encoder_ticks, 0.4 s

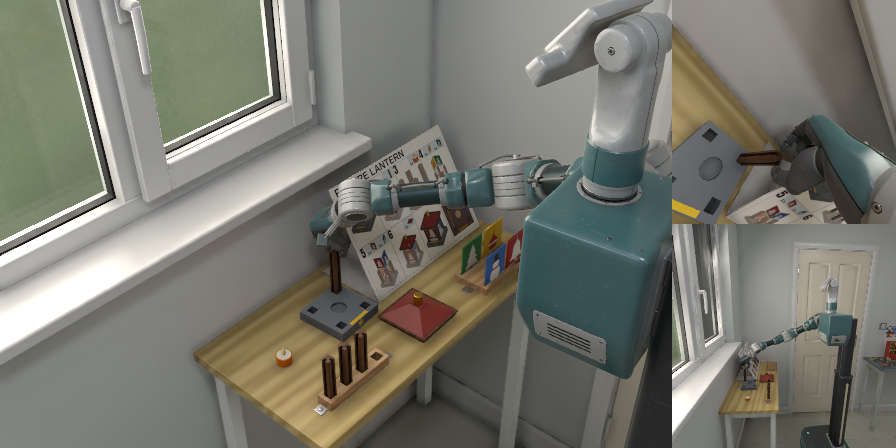R joints 55 27 -67 64 24 -62 39, 700 -186 145, -1 -30 -95, 100 1 -2, 15, tips 15 26 124, 16 68 126, 7 44 68, -10 40 60, -22 40 54. Torso joints 825. Base. Camera -240 871 1192, 54 -62 -57, -77 -64 -5
2679,2351,1285,2777,2318,1348,2487,15,15,26,124,16,68,126,7,44,68,-10,40,60,-22,40,54,825,0,0,2048

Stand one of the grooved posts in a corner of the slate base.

2686,2358,1291,2795,2326,1329,2481,15,15,25,125,16,68,125,6,44,74,-10,41,65,-22,40,58,825,0,0,2048
